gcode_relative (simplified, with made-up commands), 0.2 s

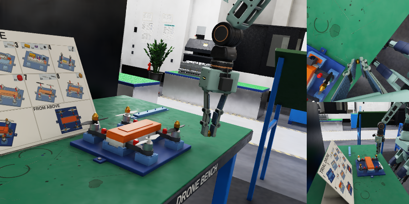R 372 91 53, 1 0 -100, -66 -75 -1, 15. Base. Camera 109 888 287, 50 -84 -21, -84 -53 13

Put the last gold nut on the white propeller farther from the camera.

G91 G1 X1.3 Y4.6 Z36.2 A0.0 B0.2 C3.0 S10.8
